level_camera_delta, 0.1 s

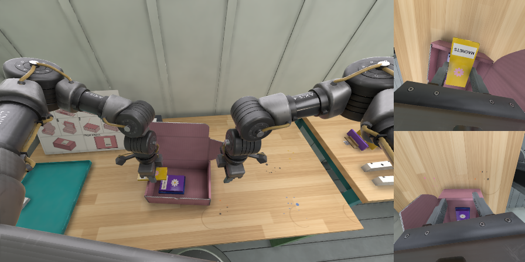R 102 550 278, -8 99 9, 13 10 -99, 60. L -166 594 292, -1 100 0, -2 0 100, 49. Base. Head 8 49. Camera 713, 0 76 65, 100 0 0

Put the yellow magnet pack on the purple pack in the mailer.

R500500500 L552502499500506499489 B500500500
